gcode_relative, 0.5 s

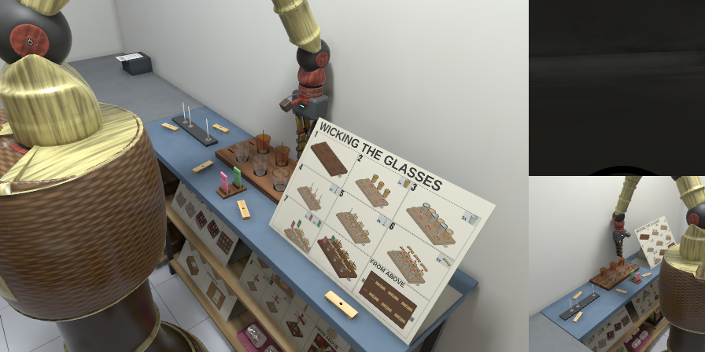R 556 -268 103, 0 0 -100, -27 -96 0, 1. Camera -273 -730 666, 66 49 -57, 60 -80 1

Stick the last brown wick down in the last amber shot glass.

G91 G1 X-0.6 Y-0.4 Z-5.6 A0.0 B0.0 C0.0 S0.0
